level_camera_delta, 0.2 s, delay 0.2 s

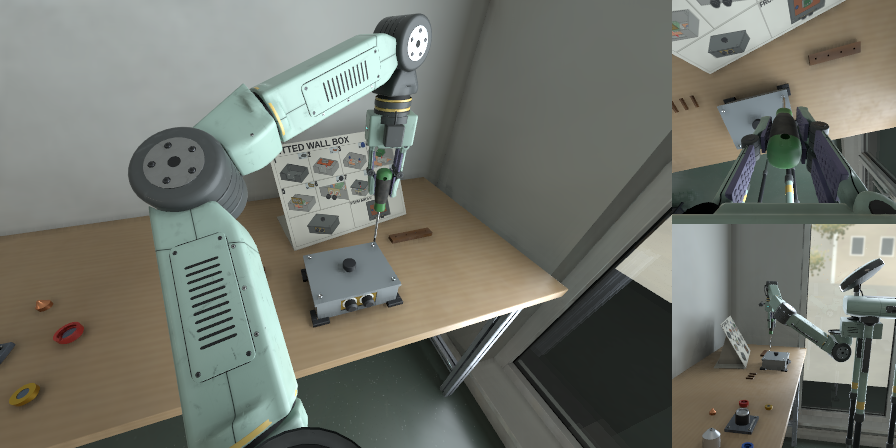R 100 246 461, 0 100 0, 100 0 3, 31. Base. Head -16 37. Camera 491, 0 61 79, 100 0 0

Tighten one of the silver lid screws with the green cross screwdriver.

R501499500500389500469 B500500500 E500500
